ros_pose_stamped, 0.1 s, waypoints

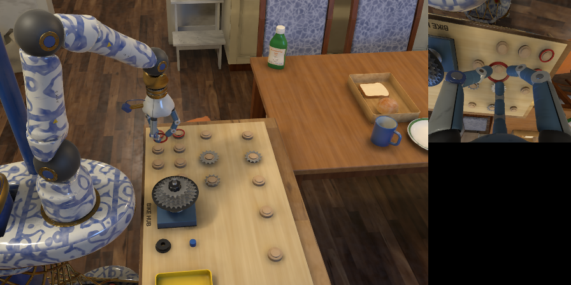R 317 184 150, 0 0 -100, 36 93 0, 28, tips 0 -23 146, 19 11 146, -18 11 145. Base. Camera 353 -826 995, 9 75 -66, 99 -11 1
pose: {position: {x: 0.3166, y: 0.1837, z: 0.1500}, orientation: {x: 0.184, y: 0.983, z: 0.002, w: 0.000}}
gripper: {position: 0.0278}
thumb: {thumb_x: 0.0000, thumb_y: -0.0226, thumb_z: 0.1455}
index: {index_x: 0.0192, index_y: 0.0109, index_z: 0.1457}
middle: {middle_x: -0.0182, middle_y: 0.0106, middle_z: 0.1455}
base: {forward: 0.0000, left: 0.0000, turn_left: 0.000}

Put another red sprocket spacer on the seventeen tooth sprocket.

pose: {position: {x: 0.3247, y: 0.1318, z: 0.1764}, orientation: {x: 0.184, y: 0.983, z: -0.002, w: -0.001}}
gripper: {position: 0.0137}
thumb: {thumb_x: 0.0000, thumb_y: -0.0159, thumb_z: 0.1427}
index: {index_x: 0.0098, index_y: 0.0056, index_z: 0.1413}
middle: {middle_x: -0.0084, middle_y: 0.0046, middle_z: 0.1406}
base: {forward: -0.0001, left: 0.0003, turn_left: -0.001}
